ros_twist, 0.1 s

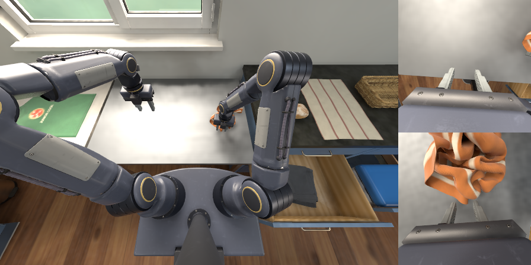R 443 -139 382, 0 -1 -100, -17 -98 1, 40. L 421 242 615, 0 0 -100, 0 -100 0, 48. Base. Head 0 62. Camera 37 1 1102, 47 0 -88, 0 -100 0

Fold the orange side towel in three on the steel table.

right_twist: {linear: {x: -0.001, y: 0.002, z: -0.044}, angular: {x: 0.00, y: 0.00, z: 0.00}}
right_gripper: {position: 0.040}
left_twist: {linear: {x: 0.000, y: 0.000, z: 0.000}, angular: {x: 0.00, y: 0.00, z: 0.00}}
left_gripper: {position: 0.048}
cmd_vel: {linear: {x: 0.000, y: 0.000}, angular: {z: 0.00}}
head: {pan: 0.00, tilt: 0.00}
